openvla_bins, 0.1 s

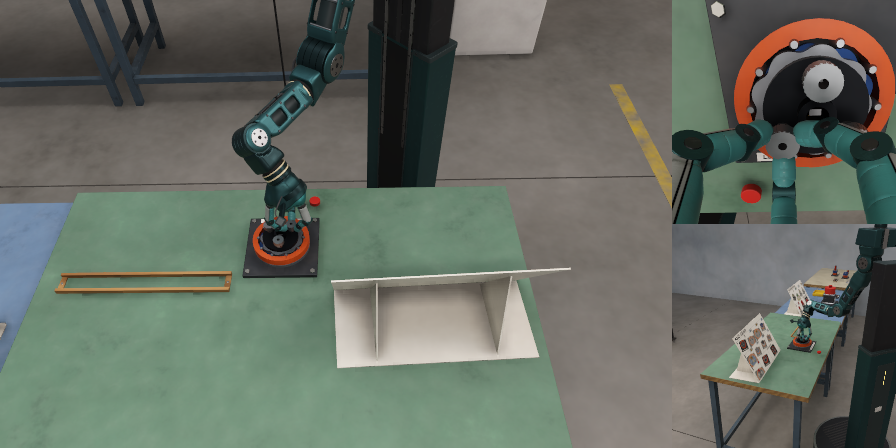R -107 -2 1281, 4 62 78, -85 -40 36, 18, tips 0 -18 152, 15 8 152, -14 8 152. Base. Camera 1859, -4 -64 -77

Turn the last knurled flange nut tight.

128 128 128 129 156 161 5 128 128 128 128 128 128 128 128 128 128 128 128
